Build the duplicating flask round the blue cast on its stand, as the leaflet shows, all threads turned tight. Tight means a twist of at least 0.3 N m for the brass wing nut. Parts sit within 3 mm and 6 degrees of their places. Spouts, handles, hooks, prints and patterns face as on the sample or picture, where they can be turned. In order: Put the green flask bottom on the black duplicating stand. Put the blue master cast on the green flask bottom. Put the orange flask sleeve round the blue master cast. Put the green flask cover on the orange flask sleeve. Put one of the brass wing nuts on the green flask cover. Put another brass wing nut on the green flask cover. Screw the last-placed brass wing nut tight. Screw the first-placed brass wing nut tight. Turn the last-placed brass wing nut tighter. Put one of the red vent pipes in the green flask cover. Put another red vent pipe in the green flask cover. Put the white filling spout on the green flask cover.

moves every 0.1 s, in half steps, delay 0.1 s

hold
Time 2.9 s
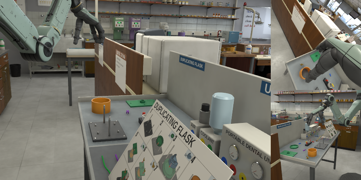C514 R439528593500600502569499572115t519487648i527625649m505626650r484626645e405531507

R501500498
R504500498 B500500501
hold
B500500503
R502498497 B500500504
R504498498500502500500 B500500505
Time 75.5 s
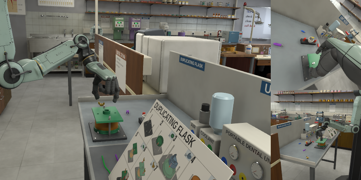C514 R468586540499600497594500465038t520517640i520597645m508552590r487549580e385551484

R491500559503464500500t502506489i502491486
R492500558502464501500t501506494i502491491
R492500558502464501500t501508497i502491497
R491500559503466500500t500508499i501492499
R491500559503466500500t500506500
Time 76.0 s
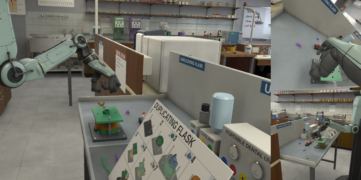C514 R466586555500600498600500495022t522527629i523584631m508552590r487549580e386551486

R491500559502464501500t500498499i500497498m500500499r500500499
R491500559502464501500t500497500i500499500r500499500
R491502559502464501500t500501500
R491504559503464500500m500500501r500500501
R492510558503466500500t500502500i500499500
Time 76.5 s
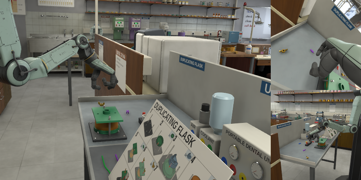C514 R464587572500600498596501529018t522529629i523580630m508552589r487548580e388550491

R492518558502466501500t501505498i501494498m500500498r500501498
R493524561502464501500t500501500i500501500m500501500r500500499
R493530561503464500500i500502500r500499500
R491536559503464500500r500500501
R490540558502464501500m500500501r500500501
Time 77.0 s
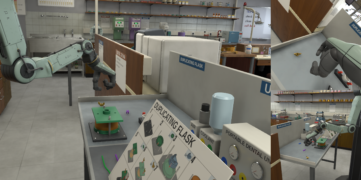C514 R462593588500600499580500560015t522532629i523580630m508553589r487548579e392549496

R492540555502466501500
R493538551503470500500
R494528539503478500500
R496518525502486501500
R498508512502492501500
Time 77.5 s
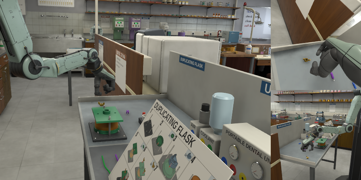C514 R460602602500600499561501579016t522532629i523581630m508553590r487548580e397547503

hold
hold
hold
hold
R493524505
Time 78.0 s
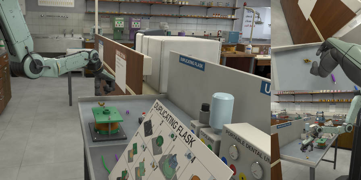C514 R460603602500600500559500581016t522532629i523581630m508553590r487548580e397546504

R487548510
R487556510
R491552508t500502500i500499500
R495544503t500504500i500496500
R499532502t500502499i500498499m500500499r500500499
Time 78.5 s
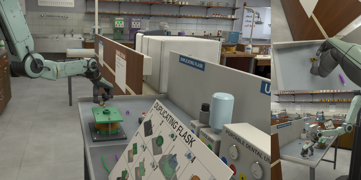C514 R457616605500600499559501581014t522533629i523580630m508553590r487548580e397546506

R500518500t500500499i500499500r500501500
Rt500501500r500501500
Rt501500500i500498500r500500499
Rt500500501i500499501m500500501r500499500
Rt500503500i500496500
Rt500504500i501496500
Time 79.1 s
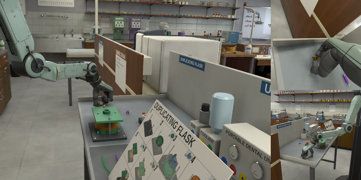C514 R457619605500600500559500581011t522535629i523577631m508553590r487548579e398546506

Rt500504500i501495500
Ri501495500
Rt500502500i500495500
Ri500498500
Rt500499499i500499499m500500499
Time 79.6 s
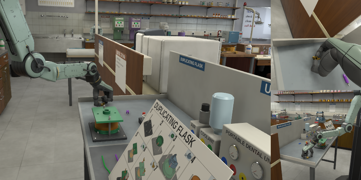C514 R457619605500600500559500581004t522539629i524571631m508553590r487548580e398546506

Rt500501498i500497498m500500497r500501498
Rt501504497i501495497m500499496r500500496
Rm500500496
Rt501506499i501495499m500500496r500500496
Rt500505499m500500496r500500497
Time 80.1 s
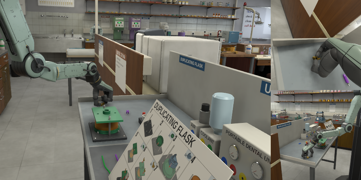C514 R457619605500600500559500581003t523539627i525570630m508553585r487548575e398546506

Rm500500496r500500497
Rt500506498i501494497m500500496r500501497
hold
R500496497m500500496r500501497
R503474487
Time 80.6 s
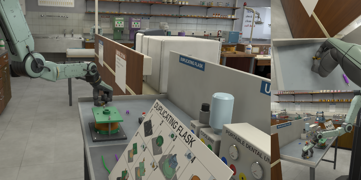C514 R457619605500600500559500581003t522539628i525570631m508553580r486549571e398546506

R507450472500502500500m500501497r500501497
R511438447500504500500
R514436424500504500500
R514434414r500501499
R516436413497504500500
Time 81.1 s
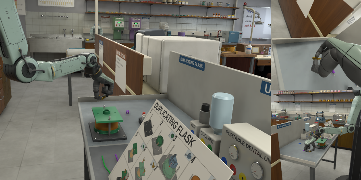C514 R459604591500600501561499579003t522539628i525570631m508554576r486550568e394549497

R518444410497504500500
R519454405497504500500
R520466401497504500500
R521476397498504499500
R521486394500504500500
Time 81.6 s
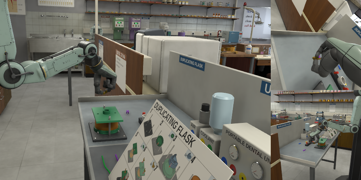C514 R465590563501600500564499577003t522539628i525570631m508554576r486551567e384551482

R519494392499506502500
R521500394497506500500
R521504394
R522504392497504500500
R522506392498506499500
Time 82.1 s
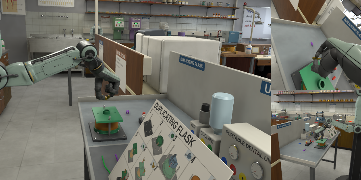C514 R470590533501600500567499574003t522539628i525570631m508554576r486551567e375551476

R521508394497506498500
R521508394
R521510397497504500500
R520512404497506500500
R516510426
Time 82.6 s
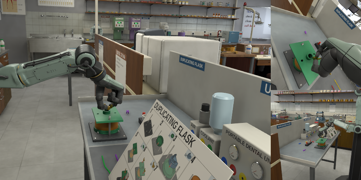C514 R476592505502600500571499571003t522539628i525570631m508554576r486551567e373551478

R510506449497502500500
R506504474t502505498
hold
hold
hold
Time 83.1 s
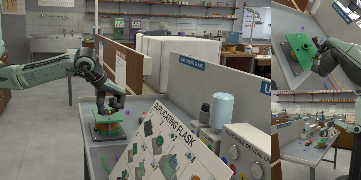C514 R477593498502600499571499570003t523539628i525570630m508554576r486551567e374551478

hold
R500508500
R500518500
R500520500
R500516500
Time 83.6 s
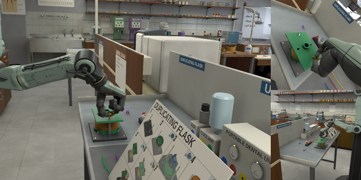C514 R477595498502600499571500570003t523539628i525570630m508554576r486551567e373551478

R498510499
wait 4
Rt500503499i500497499
Rt499500500i500499500
Rt500499500i500501500
hold
Rt501499500i500501500
Rt500498500i500501500
Rt500495500i499504500
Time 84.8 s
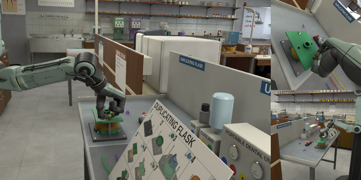C514 R477597498502600499571500570006t523538628i524572630m508554576r486551567e373551478

Rt500497500i500504500
Rt500499500
Rt500501500i500502500m500499506r500498505
Rm500500507r500497508
Rm500500507r500498509
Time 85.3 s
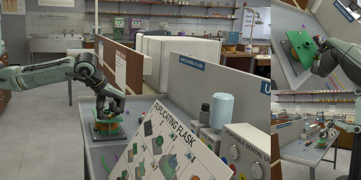C514 R477597498502600499571500570011t523535628i524576630m508553579r487550570e373551478

Rm500500507r500499507
Rt499501501m500499506
Rr500500503
R500488500m500500502
R500468500
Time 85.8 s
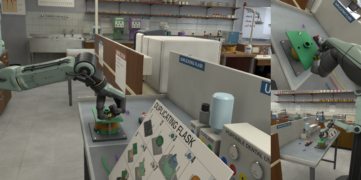C514 R477597498502600499571500570010t522536629i524577630m508552589r487548579e373551478

R515454494500504500500t500496500i499504500
R541452484502512501500m500500501
R565464473502520501500
R583484466502526501500
R590500464500532500500
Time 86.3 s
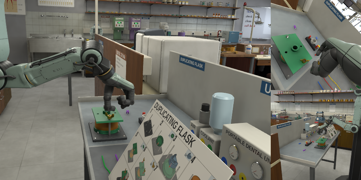C514 R488586494501600499579499562015t522532629i523581630m508552590r486548580e381552478

R587508464500534500500
R576518469500534500500
R565532473500536500500
R552548480498534499500
R537558486500532497500
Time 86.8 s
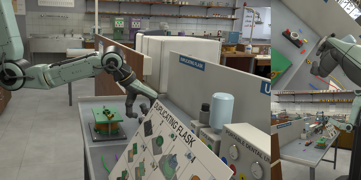C514 R510593485499600500595501530015t522532629i523581631m508552590r486548580e398550477

R523556490500528497500
R512544494498520499500
R504528498498510499500
hold
hold
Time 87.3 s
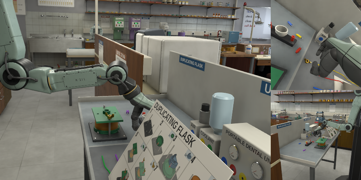C514 R514603483500600500599500515015t522532629i523581631m508552590r486548580e399550477

R500500500
hold
hold
R498524509
R498548516
R498556516
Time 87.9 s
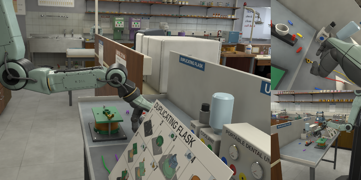C514 R514608485500600500599500515015t522532629i523581631m508552590r486548580e399550477

R498552512t500502500i500498500
R498544506i500499500
R499532502t500503499i500497499m500500499r500500499
R500518500t500501500i500499500m500501500r501500500
Rt500499500m500501500r501500500
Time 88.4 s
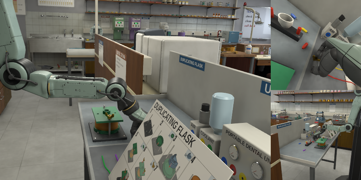C514 R513619486500600500599500515012t522535628i523579630m508552589r487548579e399550478

Rt500501499i500498499m500500499r500500499
Rt501500500i500499500m500499500r499500500
Rt500504500i500496500
Rt500504501i500496501m500500501
Ri501495500
Ri501495500
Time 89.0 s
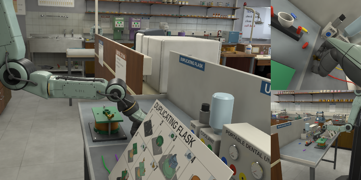C514 R513619486500600500599500515007t522538629i524575631m508552589r486548579e399550478

Rt500502500i501495500
Rt500498499i500499499
Rt500501498i500498498m500500498r500500499
Rt501503497i501497497m500499496r500500496
Rt501505498i501496498
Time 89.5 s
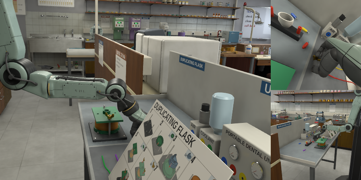C514 R513619486500600500599500515005t522538628i524572630m508552588r486548578e399550478

Rt501505499i501495499m500500496r500500496
Rm500500496r500500497
Rt500505499m500500496r500500497
Rt500506498i500494498m500500496r500501497
R499494502m500500496r500501497
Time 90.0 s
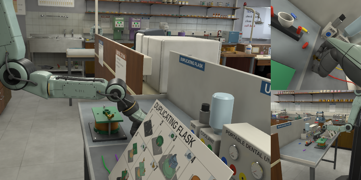C514 R513619486500600500599500515003t522539628i524571631m508552582r486549573e399550478

R494474508m500500496r500501497
R486450514
R472430526500498500500i501494497m500501498r500501497
R460420540
R453422547502498501500
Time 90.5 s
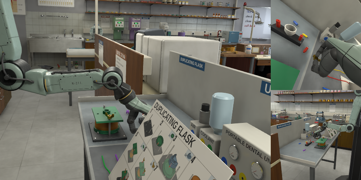C514 R508604492501600500599499516003t522539628i524571631m508553577r486550568e392551478

R449428551502496501500m500501498r500501499
R443442559
R438458565500496503500
R431476570500494503500
R429492574502494501500
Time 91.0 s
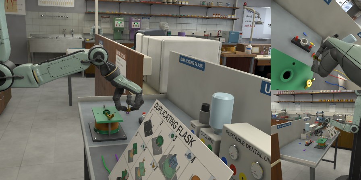C514 R491590509500600500598500519004t522539628i524571631m508554575r486551567e381552478

R426502574502496501500
R427506575502496501500
R431510570502494501500
R436512564
R451512548
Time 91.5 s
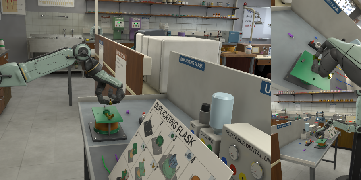C514 R474591526501600500597499523004t522539628i524571631m508554575r486551567e372551474

R468508534502498501500
R486504517
R496502505502498501500
R500500500
hold
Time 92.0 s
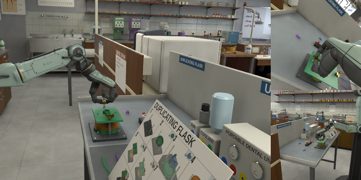C514 R468593533500600501597500524004t522539628i524571631m508554575r486551567e370551471

hold
R500508500
R500518500498500499500
R500520500
R500516500
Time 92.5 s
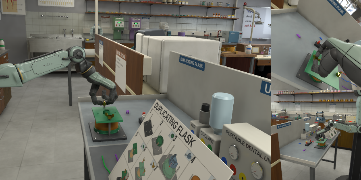C514 R468595533501600500597499524004t522539628i524571631m508554575r486551567e370551471

R500510500
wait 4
Rt501503499i501497498
Rt500501500i500499500
Rt500499500i500501500
hold
Rt500498500i500501500
R500502500i500501500
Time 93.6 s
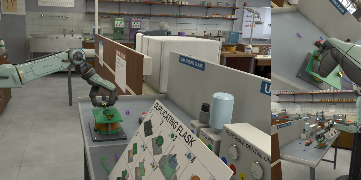C514 R468597533501600500597499525006t522538628i524572631m508554575r486551567e370551471

Rt500496500i499504500
Rt500497500
Rt500499500m500499502r500499502
Ri500502500m500499507r500498506
Rm500499510r500497508
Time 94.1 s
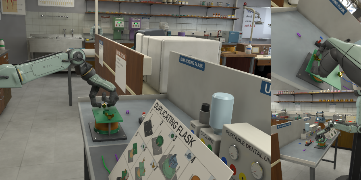C514 R468597533501600500597499525011t522535628i523576631m508553576r486551568e370551471

Rm500500510r500498508
Rm500500507r500499506
Rm500500504r500500504
Rm500500502
R500488500
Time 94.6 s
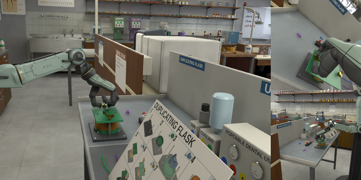C514 R468597533501600500597499525010t522535628i524577631m508552589r486548579e370551471

R500466500m500500501r500500501
R500454500t500496501i499503500
R500456500t500493502i499507500
R500470500t500492500i499508499
Rt500495500i499505500
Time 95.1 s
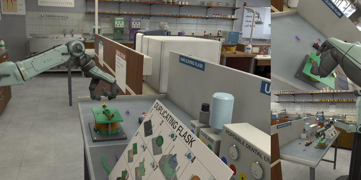C514 R468587533501600500597499525020t522529630i523583631m508552590r486548580e371551472

R500498500
Rt500499500
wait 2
Rt505502501i500504502m500500501
Rt531518503i499525508m499499518r500499508
Rt553541495i503557504m497535554r498510539
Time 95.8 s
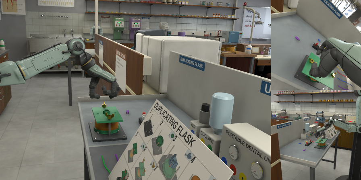C514 R468587533501600500597499525022t531530631i522593634m508551594r486548581e372551472

Rt554563478i505568492m497597552r494559563
Rt528572462i509553483m499622517r491612538
Rt495561462i511531480m501592484r490614497
Rt484538474i508513489m501540478r498571472
Rt489515489i503501499m500509493
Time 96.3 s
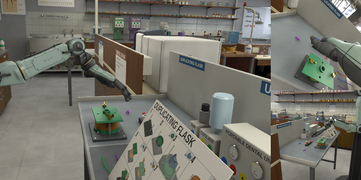C514 R468587533501600500597499525036t580615593i532667621m506673632r476662629e372551472

Rt497493506i493473522m499475515r502498501
Rt493473516i488434535m499418518r503442526
Rt481456516i491403526m501384479r507390504
Rt465447504i497416509m503408447r508390458
Rt466456494i500454498m502457446r506435442
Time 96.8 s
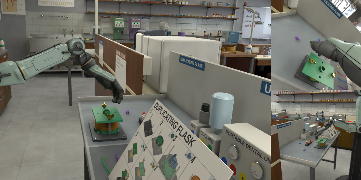C514 R468587533501600500597499525000t553583605i522576653m506561618r484565625e372551472

Ri500488498r503482460
Rt487487495i500497499m501499491
Rt495498496r500500493
R502500501499496502500t497498498i501494498r500501494
R507498501499490502500r500501496
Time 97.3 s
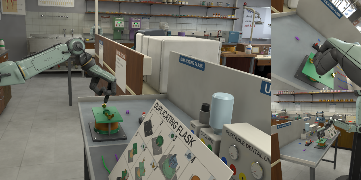C514 R468587533500600500597500525000t529554598i523561650m508553590r487548583e371551472

R513496500500482500500
R517494501500476500500i500498500
R516498502500474500500
R513506503502478501500i499500500
R510514500502486501500i500501500
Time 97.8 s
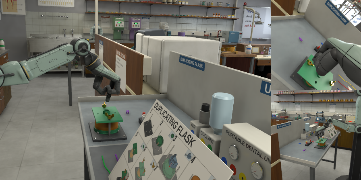C514 R472587533500600500589500545000t527553597i523557649m508553590r487548580e374551475

R504520498500494500500i500501500
R500518500
R497510500
Ri500502501
R500500500
